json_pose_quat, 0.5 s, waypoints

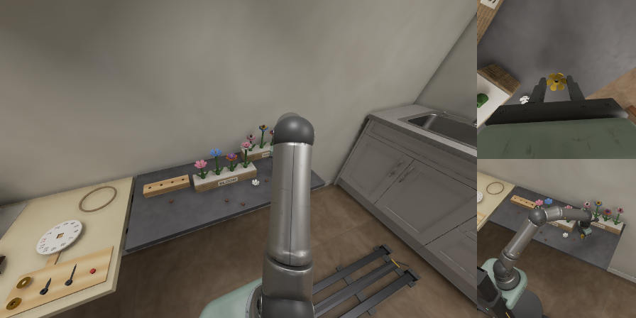R 547 -314 76, 1 -1 -100, -60 -80 0, 41. Base. Camera 12 120 665, 73 -27 -63, -35 -94 0
{"arm": {"position": [0.547, -0.314, 0.076], "rotation": [0.001, 0.949, -0.316, 0.006], "gripper": 0.041}, "base": [0.000, 0.000, 0.000]}

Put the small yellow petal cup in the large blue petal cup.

{"arm": {"position": [0.542, -0.163, 0.173], "rotation": [0.001, 0.987, -0.164, 0.000], "gripper": 0.038}}
